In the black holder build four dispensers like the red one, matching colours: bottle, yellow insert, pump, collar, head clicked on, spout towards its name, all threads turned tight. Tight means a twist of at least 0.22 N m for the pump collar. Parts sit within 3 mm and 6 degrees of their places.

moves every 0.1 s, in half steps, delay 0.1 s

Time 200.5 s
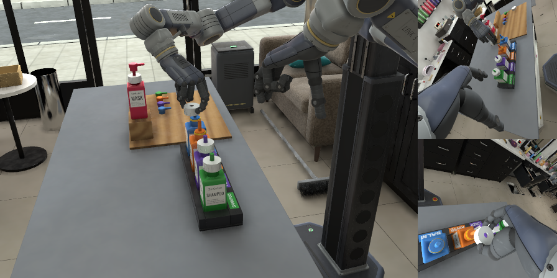C528 R483600490500600501582500443035t515521624i524571626m506571625r490542556l478541551e493566568 L533567412500600500570500429096t515512623i523394624m506394625r490460566l479461560e607556418

hold
hold
hold
R512506505
R520514507500500498500
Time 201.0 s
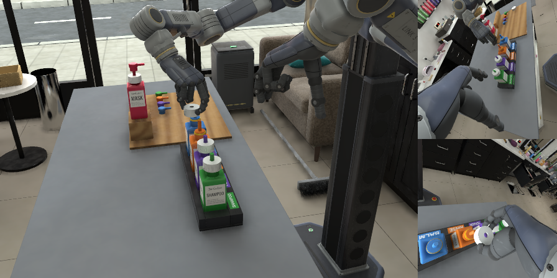C528 R483600489500600500582500443035t515521624i524571626m506571625r490542556l478541551e493566567 L533567412500600500570500429096t515512623i523394624m506394625r490460566l479461560e607556418

R522522509
R520528509
R514530507
R506526504
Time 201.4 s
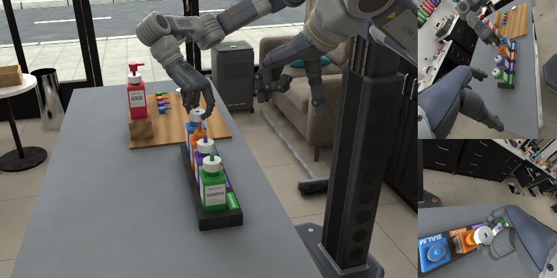C528 R488605490501600501582499443035t515521624i524571626m506571625r490542556l478541551e494571569 L533567412500600500570500429096t515512623i523394624m506394625r490460566l479461560e607556418

R502520502
R500512502
R502510502
R502510504
